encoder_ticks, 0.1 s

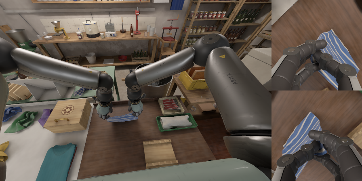R joints 106 12 -118 110 -64 3 -39, 462 -44 210, 7 -4 -100, -71 -70 -3, 0, tips 0 -3 144, 23 -4 142, 0 12 150, -23 -4 143. L joints 112 20 -125 117 -70 3 -40, 455 160 227, 7 23 -97, 75 -66 -10, 0, tips 0 3 143, 23 7 143, 0 -12 150, -23 6 142. Torso joints 852. Base. Camera 136 -8 779, 68 -8 -73, -11 -99 0
3259,2186,701,3298,1318,2080,1602,0,0,-3,144,23,-4,142,0,12,150,-23,-4,143,3325,2272,631,3384,1246,2088,1594,0,0,3,143,23,7,143,0,-12,150,-23,6,142,852,0,0,2048

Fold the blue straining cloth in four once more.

3250,2187,706,3340,1313,2056,1646,0,0,10,136,23,-5,142,0,-7,142,-23,-5,143,3316,2274,636,3425,1242,2075,1637,0,0,-9,137,23,7,143,0,6,143,-23,6,143,852,0,0,2048
